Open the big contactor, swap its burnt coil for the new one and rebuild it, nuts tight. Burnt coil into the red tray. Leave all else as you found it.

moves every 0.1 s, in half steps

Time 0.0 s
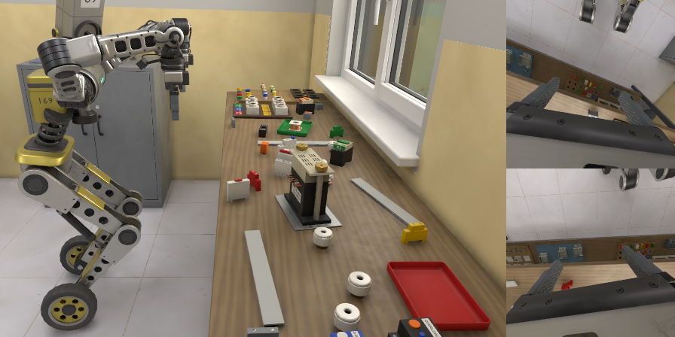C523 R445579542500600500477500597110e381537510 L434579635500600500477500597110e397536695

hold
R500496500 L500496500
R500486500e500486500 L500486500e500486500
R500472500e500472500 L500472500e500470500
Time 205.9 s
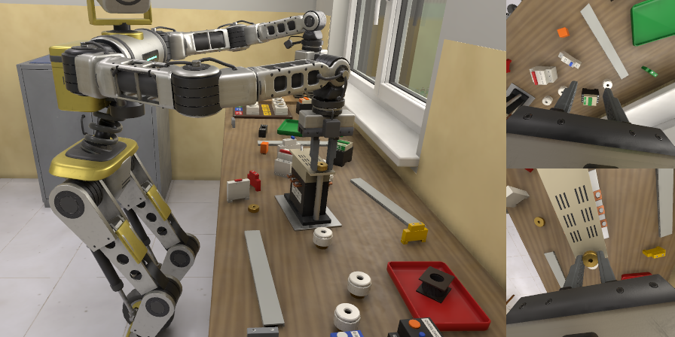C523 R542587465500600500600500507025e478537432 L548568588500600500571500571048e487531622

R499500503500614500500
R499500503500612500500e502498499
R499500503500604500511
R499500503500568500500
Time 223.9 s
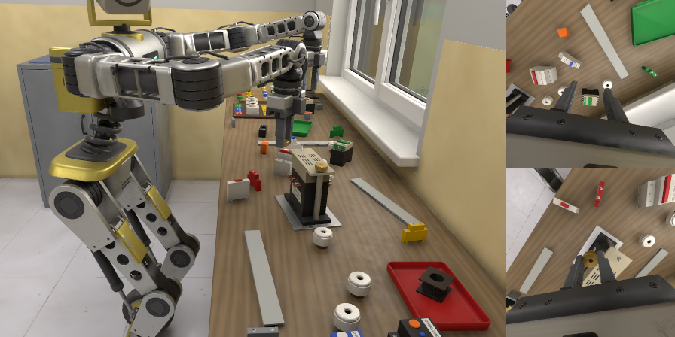C523 R523580491499600501548500587025e478534433 L548568588500600500571500571048e487532622

R556450537499462498500
R552462534499460498500
R542486527499460498500
R531508518499456498500
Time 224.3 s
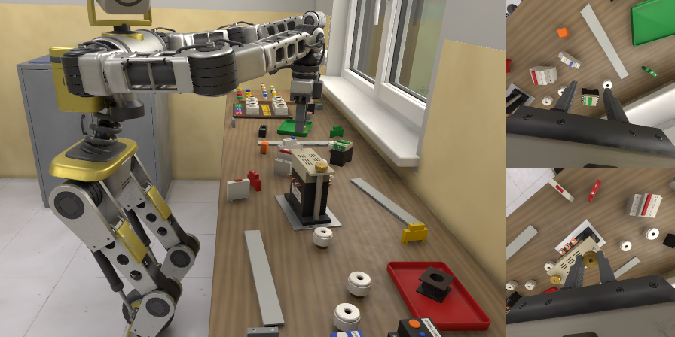C523 R533575497500600500521500598025e483530445 L548568588500600500571500571048e487532622

R516514510500432500500e505498517
R505506503500406500500
R500498500500392500500
R500500500500390500500
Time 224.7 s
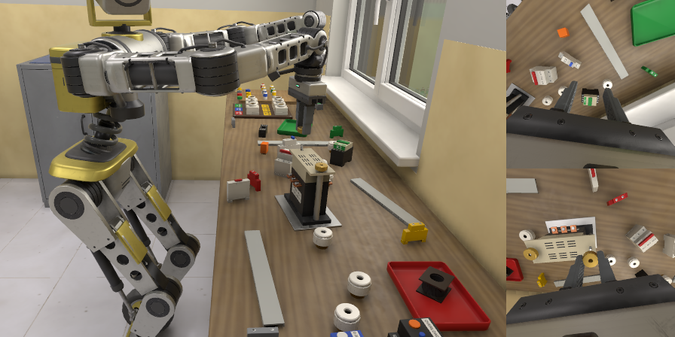C523 R534576498499600500455500589025e484531447 L548568588500600500571500571048e487532622

R500500500500390500500
R500500500500390500500e500498500
R500500500500388500500
R500500500500388500500
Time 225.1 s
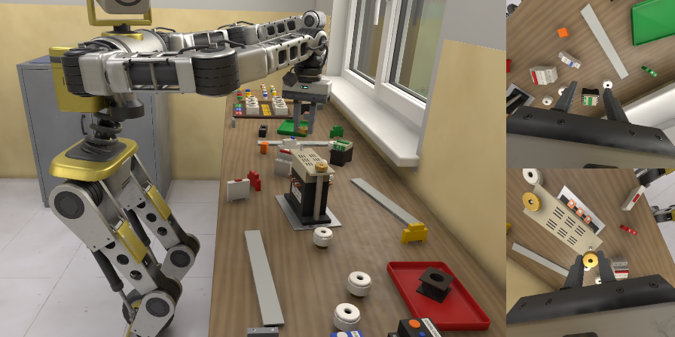C523 R534576498500600500404500529025e484531448 L548568588500600500571500571048e487532622

R500500500500390500500
R500500500500390500500e500498500
R500500500500390500500
R500500500500388500500
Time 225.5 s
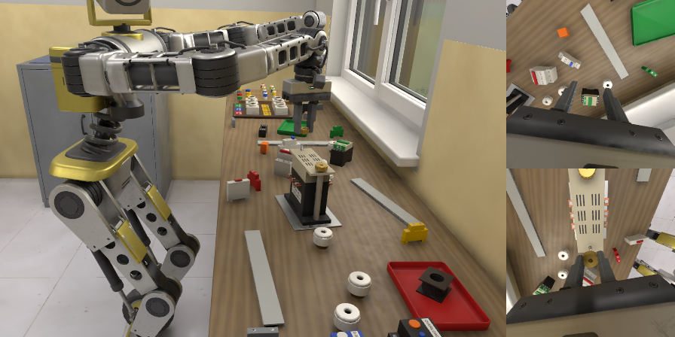C523 R534576498500600500413500451025e484531448 L548568588500600500571500571048e487532622

R500500500500388500500
R500500500500388500500e500498500
R500500500500390500500
R500498500500390500500
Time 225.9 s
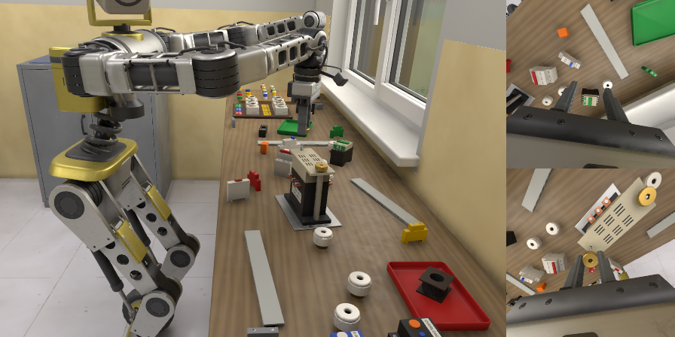C523 R534576498500600499476499403025e484532448 L548568588500600500571500571048e487532622

R500500500500390500500
R500500500502396499500e499496496
R500500500502434499500
R499498498500474500500
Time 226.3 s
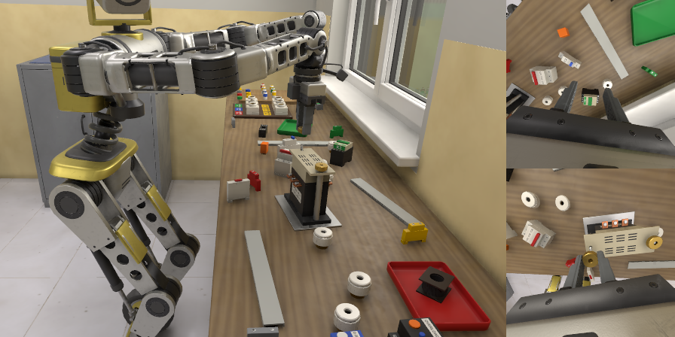C523 R534576498500600500534500406025e484531447 L548568588500600500571500571048e487532622

hold
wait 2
R500502500
R498506501
R498512501
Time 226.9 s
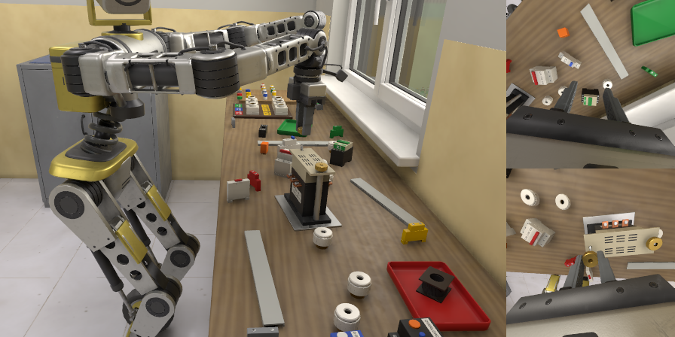C523 R534576498500600500535500406025e484532447 L548568588500600500571500571048e487532622

R499512498
R500512500
R500510500
R500512500
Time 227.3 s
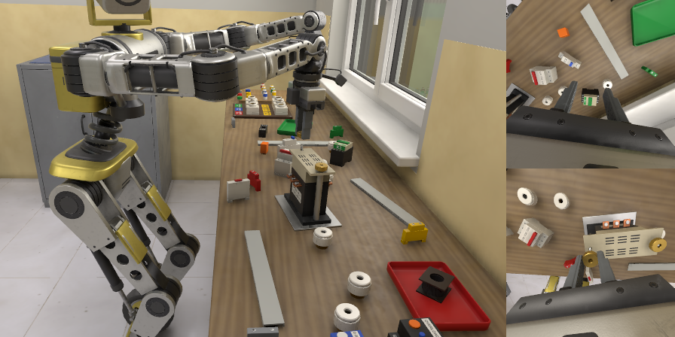C523 R534579498500600500535500406025e484533447 L548568588500600500571500571048e487532622

R500512500
R500512500
R500510500
R500512500
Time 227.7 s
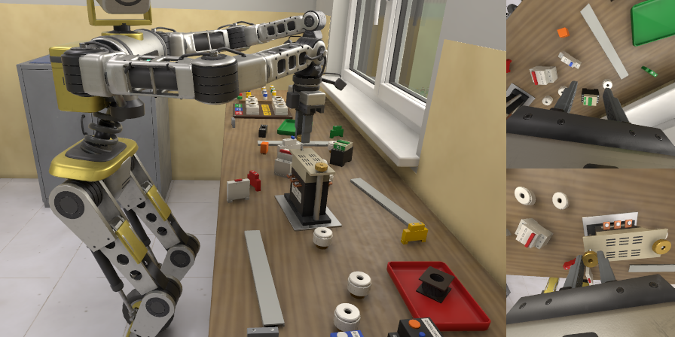C523 R534582498500600500535500406025e484535446 L548568588500600500571500571048e487532622

R500512500
R500512500
R500510500
R500510500
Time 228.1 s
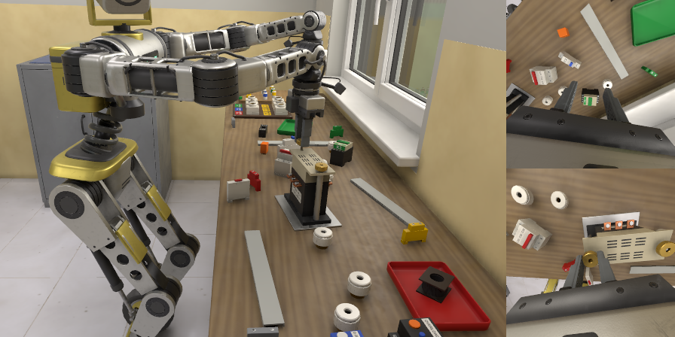C523 R534584498500600500535500406025e484536446 L548568588500600500571500571048e487532622

R500512500
R500512500
R500508500
hold
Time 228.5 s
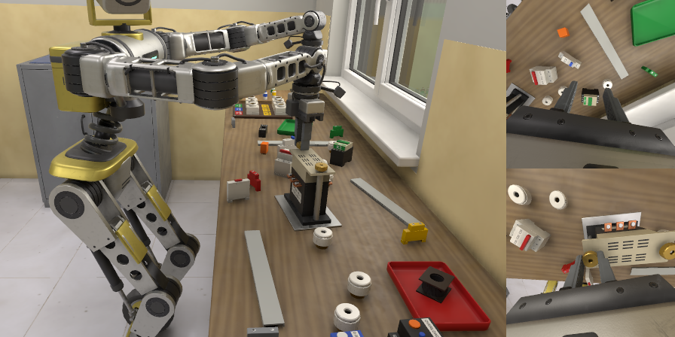C523 R534586498500600500535500406025e484537446 L548568588500600500571500571048e487532622

hold
R500502500500542500500
R500502500500586500500
R500502500500606500500e499500498
